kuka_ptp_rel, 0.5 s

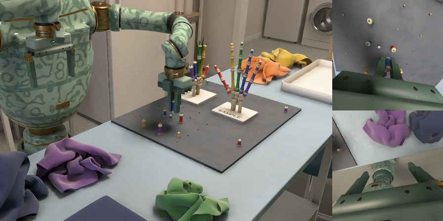R joints 126 44 -89 126 -104 115 -135, 381 -156 1040, 0 0 -100, 0 -100 0, 110. L joints 99 42 -92 100 -127 103 -64, 529 202 871, 2 1 -100, 100 2 2, 14. Torso joints 241. Base. Camera 1238 -661 1391, -59 68 -43, 75 66 2

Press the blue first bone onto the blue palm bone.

L: PTP_REL {A1 10.51, A2 14.16, A3 -2.50, A4 8.84, A5 1.23, A6 8.67, A7 -10.17}
L: GRIP(0.0)
